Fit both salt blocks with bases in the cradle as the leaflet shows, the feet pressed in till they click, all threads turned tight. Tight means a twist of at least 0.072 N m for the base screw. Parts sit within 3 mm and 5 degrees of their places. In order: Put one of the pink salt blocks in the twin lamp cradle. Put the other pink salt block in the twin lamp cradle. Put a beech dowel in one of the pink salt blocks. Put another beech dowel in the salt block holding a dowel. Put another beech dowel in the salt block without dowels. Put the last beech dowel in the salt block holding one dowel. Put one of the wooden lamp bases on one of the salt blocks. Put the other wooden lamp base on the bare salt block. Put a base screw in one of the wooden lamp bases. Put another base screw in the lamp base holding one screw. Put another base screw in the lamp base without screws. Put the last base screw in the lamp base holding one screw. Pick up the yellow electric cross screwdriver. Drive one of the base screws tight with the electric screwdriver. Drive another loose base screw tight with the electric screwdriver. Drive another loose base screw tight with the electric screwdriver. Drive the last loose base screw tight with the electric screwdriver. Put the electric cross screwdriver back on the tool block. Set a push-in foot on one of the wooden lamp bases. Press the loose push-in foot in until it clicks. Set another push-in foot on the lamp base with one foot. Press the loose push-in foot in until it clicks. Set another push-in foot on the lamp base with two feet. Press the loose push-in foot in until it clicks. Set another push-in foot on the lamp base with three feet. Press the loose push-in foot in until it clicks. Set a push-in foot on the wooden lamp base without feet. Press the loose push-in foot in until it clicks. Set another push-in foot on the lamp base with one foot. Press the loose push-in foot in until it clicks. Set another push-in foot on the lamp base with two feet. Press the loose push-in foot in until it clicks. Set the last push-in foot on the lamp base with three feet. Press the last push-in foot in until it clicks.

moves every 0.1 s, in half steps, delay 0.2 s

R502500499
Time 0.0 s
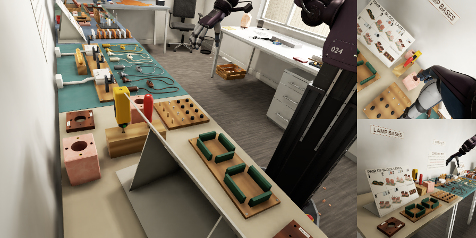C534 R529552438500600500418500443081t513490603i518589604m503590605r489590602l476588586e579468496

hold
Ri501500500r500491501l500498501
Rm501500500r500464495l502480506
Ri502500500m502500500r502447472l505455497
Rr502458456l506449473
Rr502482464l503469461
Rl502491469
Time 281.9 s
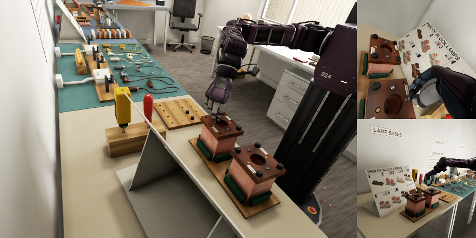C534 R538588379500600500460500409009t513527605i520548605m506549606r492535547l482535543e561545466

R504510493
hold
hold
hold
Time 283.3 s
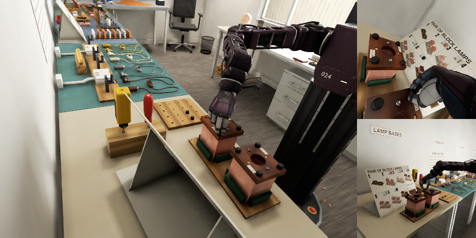C534 R540594373500600499460499409009t513527605i520548605m506549606r492535547l482535543e561548460

Rt500497500i500503500m500503500r500499500
Rt500495500i500505500m500505500
Rt500491500i500511500m500512500r500500503l500499503
Rt500495500i500509500m500509500r500499503
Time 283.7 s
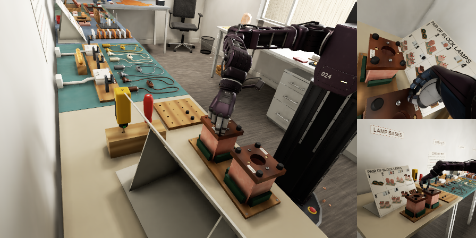C534 R540594373500600499460499409013t513525605i520550605m506550606r492535547l482535543e561548460

Rm500505499r500499506l500498505
Ri500501500l500500503
Rl500500502
Rt500501500r500500502l501500502
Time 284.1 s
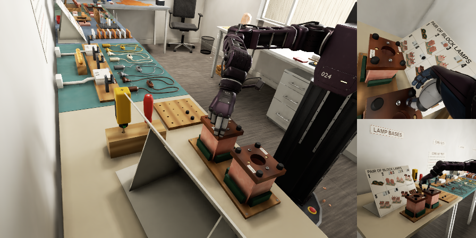C534 R540594373500600499460499409029t513518605i520560605m506560605r492534551l482534546e561548460

R501486498l501499502
R500474494l500500501
R495474483l500500501
R492488473
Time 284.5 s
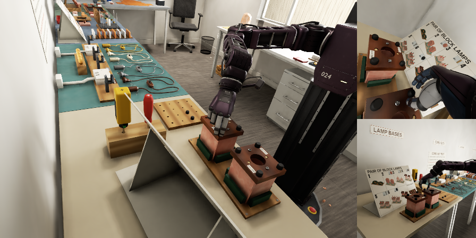C534 R540593373500600499460499409028t513519605i520560605m506560605r492534555l482533550e561548460

R493506475
R495520483
R498524492
R502528499
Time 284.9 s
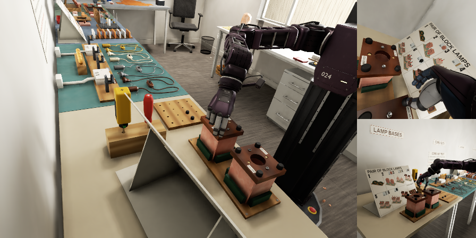C534 R538592368500600500460500408028t513519605i520560605m506560605r492534555l482533550e562547456

R500528500
R499528498
Rt500502500
hold
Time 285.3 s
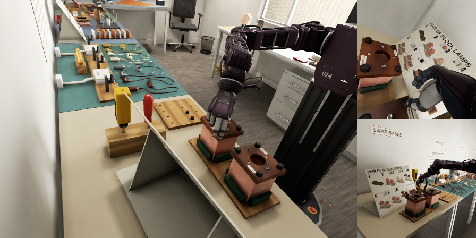C534 R538592368500600499460499409029t512518605i520560605m506560605r492534555l482533550e562548454

hold
R498506499
R498488501t501503500
R496478509
R495474526t500501500
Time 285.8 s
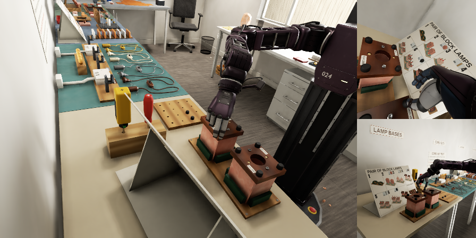C534 R538592368500600500460500408029t512518604i520560605m506560605r492534555l482533550e563548454

R491476555t500499500
R484480577e490486574
R478488598
R476492607
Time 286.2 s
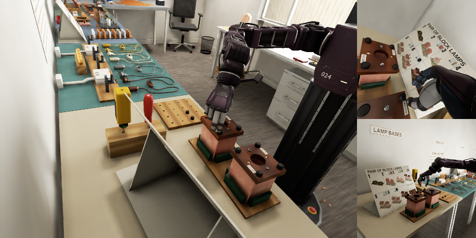C534 R536588373500600500460500409027t513520604i520560605m506560605r492534555l482533550e561546460

R474500613
R474504613
R475512611
R475520609
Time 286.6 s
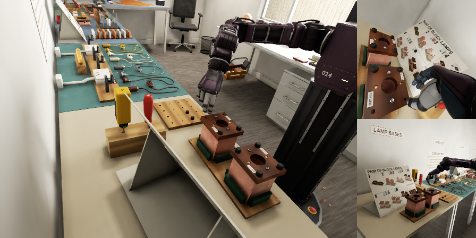C534 R531587394500600499460499409028t513519604i520560605m506560605r492534555l482533550e561545479

R474530607
R476538605
R478552598
R480566591
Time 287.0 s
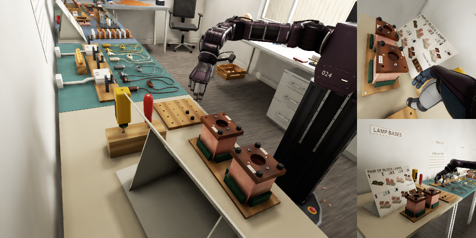C534 R526591416500600499460499409028t513519604i520560605m506560605r492534555l482533550e565547497

R483582573
R485592558
R491592536e503520503
R497584519e498522494
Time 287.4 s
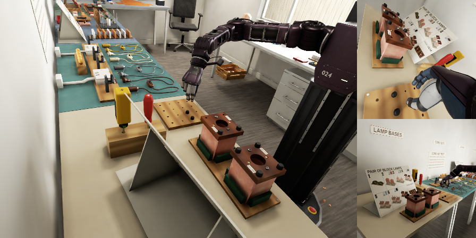C534 R522604434500600499460499408028t513519604i520560605m506560605r492534555l482533550e571551508

R502566506
R502546501
R502524499
hold
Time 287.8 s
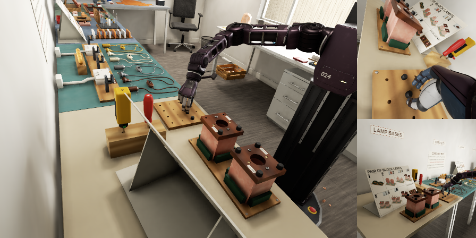C534 R520620440500600499460499408028t513519604i520560605m506560605r492534555l482533550e571555508

hold
hold
Rt500504500i500495500m499496500
hold
Rt500505500i500495500m500496500
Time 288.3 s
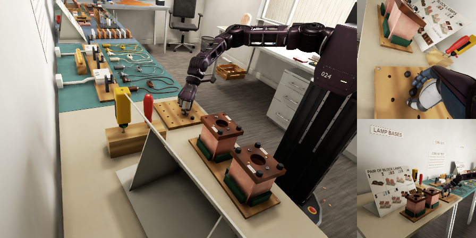C534 R520623440500600499460499409028t513519604i520560605m506560605r492534555l482533550e571556507

Rt500505500i500495500m500496500
Rt500505500i500495500m500496500
Rt500506500i500495500m500496501
Rt500507500i500494500m500496501
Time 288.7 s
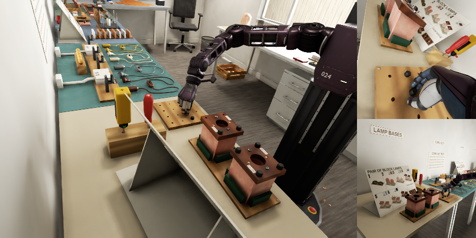C534 R520623440500600499460500409021t513521605i520553605m505555605r492534555l482533550e571556507

Rt500508499i500494500m500495500
Rt500508499i499500499m500494499
Rt500504499i499501499
Rt501507498i499495499m500498499l500500499
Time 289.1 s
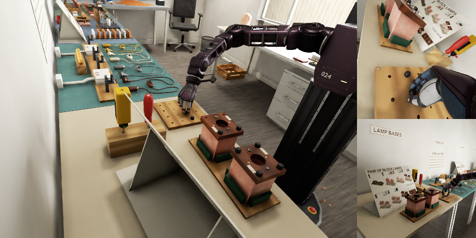C534 R520623440500600499460499409011t512525605i521548606m505550606r492534555l482533550e571556507

Rt501512496i499491498m500496497r500500498l500500498
R501500498
R504488499i498493498r500500497l501500498
R504472499l501500498
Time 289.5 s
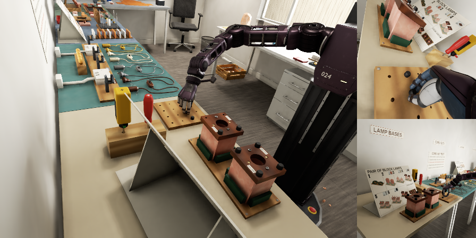C534 R520623440500600499460499409009t513527605i521548606m505549606r492534555l482533549e571556507

R505450495r500500498
R511436487r499500498l500500498
R522426469
R534422451r500500498l500500498
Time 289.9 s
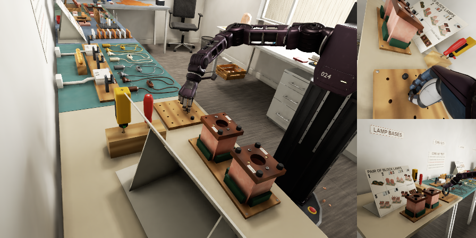C534 R521618439500600499460499409009t512527605i520547606m506549605r492534552l483533547e571555508

R546426435
R552434427
R556442420r500501498l500501499e482482466
R557450415e480484458
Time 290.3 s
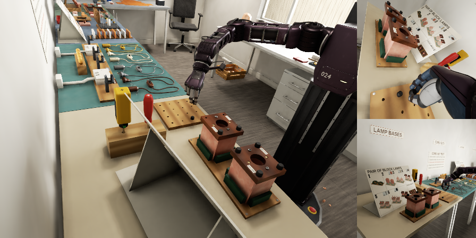C534 R526604431500600499460499409009t512527605i520547606m506549605r492534549l482533545e570550508

R560458412e478486450
R561464414
R557472422r499501499l500501499
R549482432
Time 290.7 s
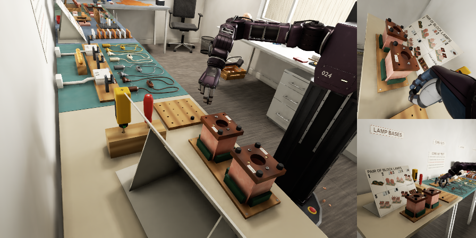C534 R537593414500600499459499409009t512527605i520547606m506549605r492534548l482534544e566547500

R534498453
R520508474
R508510492
hold
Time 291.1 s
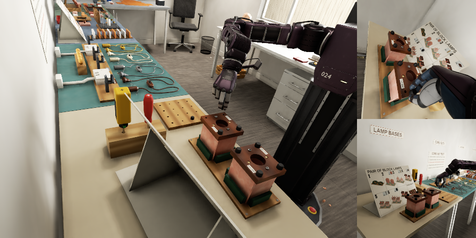C534 R546590401500600500460500409009t512527605i520547606m506549605r491535547l482535543e563547489

hold
hold
R503508497
R505516496
R503518497
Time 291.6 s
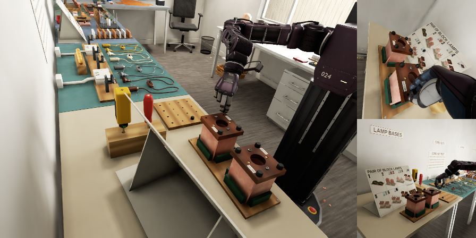C534 R547591400500600499460499409009t512527605i520547606m506549605r491535547l482535543e563548488

R504514499
Rt503510497m499496499r500501500
R502502499
hold
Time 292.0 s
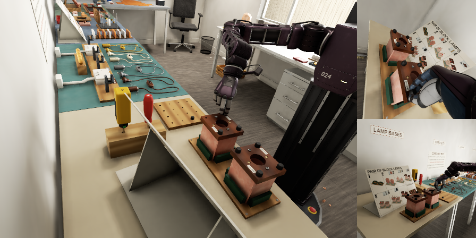C534 R547594399500600499460500409009t512527605i520547606m506549605r491535547l482535543e563549488

hold
hold
Rt501505499i499496499m500498499
Rt499500500i500499500m501500500
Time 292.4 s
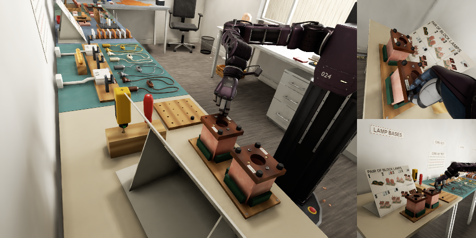C534 R547595399500600499460499409009t512527605i520547606m505549605r491536547l482535543e563549488

Rt500498500i500502500m500502500
Rt500496500i500504500m500504500
Rt501491500i501516500m499511500r500500501l500500501
Ri499513499m500509500r500497503l500500503
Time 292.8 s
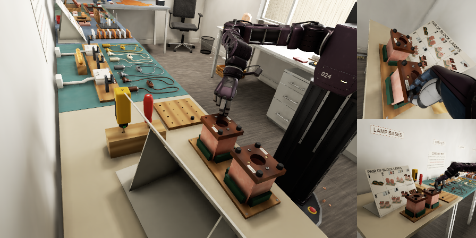C534 R547595399500600499460499409011t512525605i520548607m505550606r491536547l482535543e563549488

Rt500497500i499507499r500498505l500499503
Rr500499503l501498505
Rr500500502l501498503
Ri500499500r500500502l500500501
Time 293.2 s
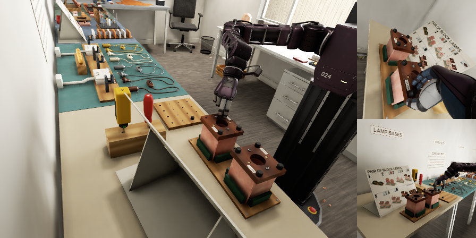C534 R547595399500600499460499409030t513517605i520561606m505559605r491534549l481535545e563549488

R502492499l500500501
R501478496r500500502
R497474488r500500502l501499502
R493480477
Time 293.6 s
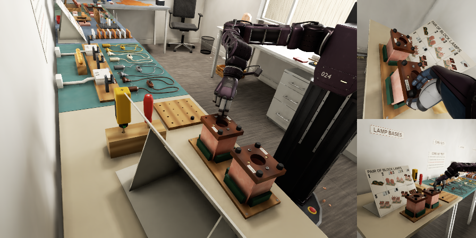C534 R547594399500600499460499409029t512518605i520560606m505560605r491534553l482534548e563549488

R490498474r500500502
R492514479r500500501
R497524490
R501528498
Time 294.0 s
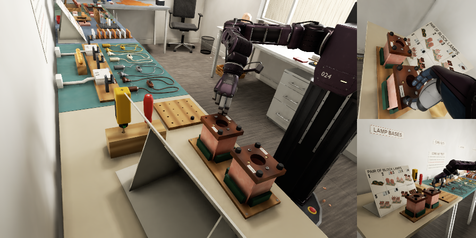C534 R546591396500600499460499408029t512518605i520560606m505560605r492534555l482533550e562548484

R501532498t500503500
R499530498t501503500
hold
Rt503504500
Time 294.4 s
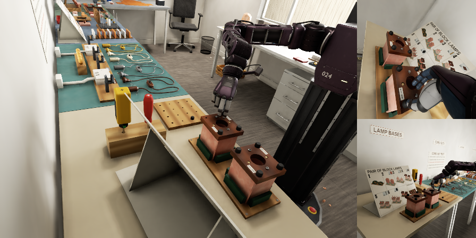C534 R546592394500600499460499408031t511517605i520560606m505560605r492534555l482532550e562549482

hold
R498526499t503505500
R498510499
R496492501t503506500e500488508
R492486508
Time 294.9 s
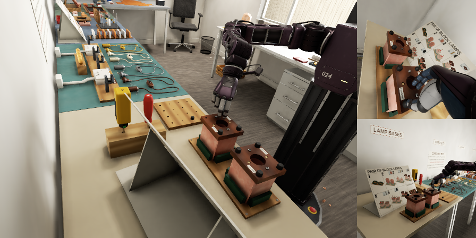C534 R546592395500600500460500408030t511517604i520560606m505560605r492534555l482532550e562549482

R488484522t501503500
R476492548t499498500
R462502571t499497500
R452518586
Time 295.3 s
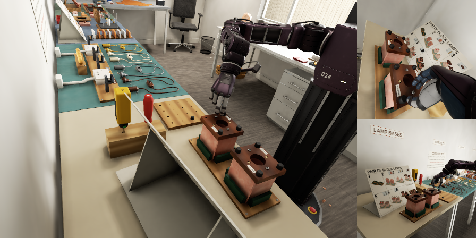C534 R543590397500600500460500408025t514522604i520560606m505560605r492534555l482532550e562547484

R449532591
R450548589
R454560581
R461578569
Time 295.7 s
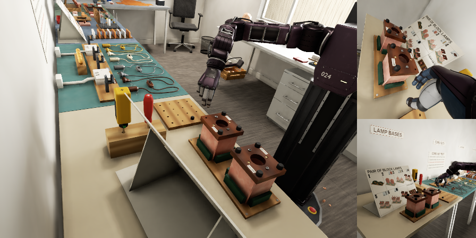C534 R534595415500600499460499408028t513519604i520560606m505560605r492534555l482532550e565548497

R471590552
R483592534e505524503
R492582517
R499564504
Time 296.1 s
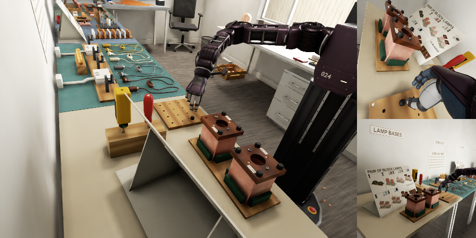C534 R526611428500600499460499408028t513519604i520560606m505560605r492534555l482532550e569553504

R502546501
R502522499
R502508499
hold
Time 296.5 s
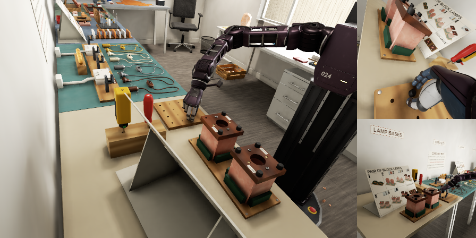C534 R526623429500600499460500408028t513519604i520560606m505560605r492534555l482532550e569557503

hold
Rt500505500i500494500m500495500
hold
Ri500493500m500495500
Rt500504500i500493500m500495500
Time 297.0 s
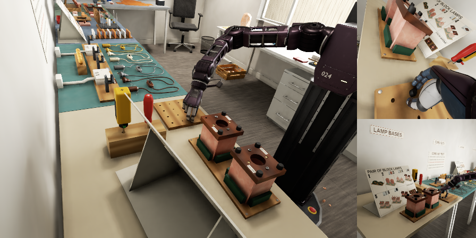C534 R525623429500600499460499408027t513519604i520559606m505559605r492534555l482532550e569557503

Rt500504500i500493499m500495500
Rt499504500i500492499m500495500
Rt499504500i500492499m500495500
Rt499500500i500499500
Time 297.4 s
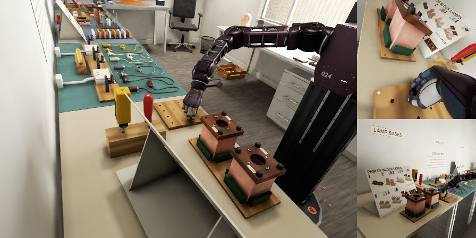C534 R525623429500600499460499409014t513525605i520552606m505552606r492534555l482532550e569557503

Rt500504499i499498499m500498499
Rt501510497i498497498m500496497r500500498l500500498
R502494501i499496498
R502478499t501510497i499495498m500495498r500500497l501500498
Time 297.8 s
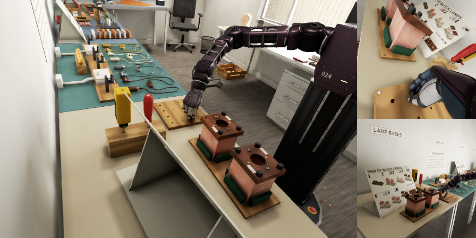C534 R525623429500600499460499408010t513526605i520548606m505549606r492534555l482532550e569557503

R501456496l501500498
R502436493r500500498
R506420484
R509406466r500500498l500500498
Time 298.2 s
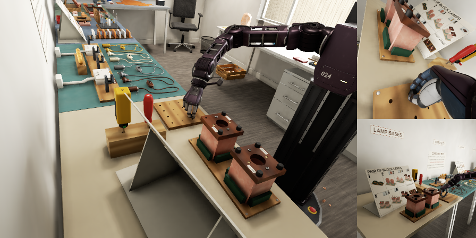C534 R525619429500600499460499409009t513527604i520548605m505549605r492533552l483533548e569556504

R511404445
R514414425e476470451
R518430408r500501498l500501498
R519448397
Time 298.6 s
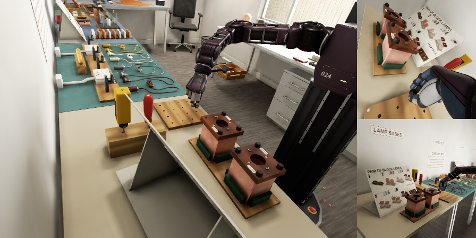C534 R526602423500600499459499409009t513527604i520548605m505549605r492533550l482533546e568551502

R520464395
R520478401
R517492422i499495499r500501499l500501499
R511506451
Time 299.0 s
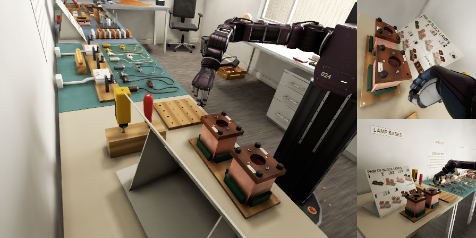C534 R529591404500600500460500408009t513527604i520548605m505549605r492534549l482534544e562547488

R507510475
hold
Rt500509497r499501499l500501500
hold
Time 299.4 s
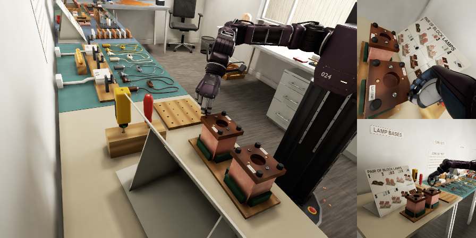C534 R531591392500600500460500409009t513527604i520548606m505549605r492535548l482535543e561548478

hold
R502506499
R502514501
R502516501
